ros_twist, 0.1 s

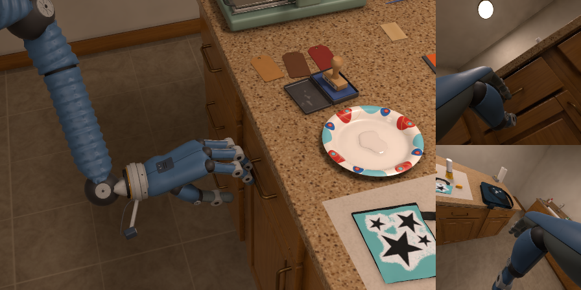R 599 27 440, 0 0 -100, 100 0 0, 154, tips 26 -17 196, 37 167 199, 7 168 200, -22 168 194. L 509 740 32, 54 54 -64, -45 -46 -77, 50, tips 26 -37 198, 36 -113 200, 7 -113 200, -22 -114 194. Camera 1004 -95 1176, -38 59 -72, 86 50 -4

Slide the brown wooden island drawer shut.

right_twist: {linear: {x: 0.000, y: 0.000, z: 0.000}, angular: {x: 0.00, y: 0.00, z: 0.00}}
right_gripper: {position: 0.154}
right_thumb: {thumb_x: 0.000, thumb_y: 0.000, thumb_z: 0.000}
right_index: {index_x: 0.000, index_y: 0.000, index_z: 0.000}
right_middle: {middle_x: 0.000, middle_y: 0.000, middle_z: 0.000}
right_ring: {ring_x: 0.000, ring_y: 0.000, ring_z: 0.000}
left_twist: {linear: {x: 0.000, y: 0.000, z: 0.000}, angular: {x: 0.00, y: 0.00, z: 0.00}}
left_gripper: {position: 0.051}
left_thumb: {thumb_x: 0.000, thumb_y: 0.000, thumb_z: 0.000}
left_index: {index_x: 0.000, index_y: 0.000, index_z: 0.000}
left_middle: {middle_x: 0.000, middle_y: 0.000, middle_z: 0.000}
left_ring: {ring_x: 0.000, ring_y: 0.000, ring_z: 0.000}
